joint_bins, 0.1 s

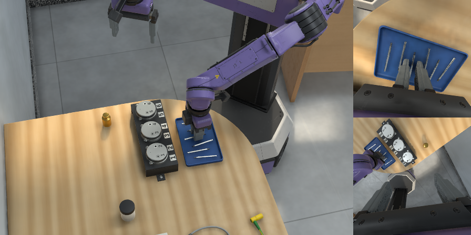R joints 137 5 38 43 107 126 -38, 593 -148 364, 0 0 -100, 26 -97 0, 94. L joints 112 3 42 68 -27 -71 20, 581 49 23, 0 0 -100, 69 73 0, 17. Torso joints 674. Camera 1433 406 1323, -54 -27 -80, -47 88 2

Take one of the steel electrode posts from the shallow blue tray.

128 128 128 128 128 128 128 255 127 128 128 127 128 128 128 45 128
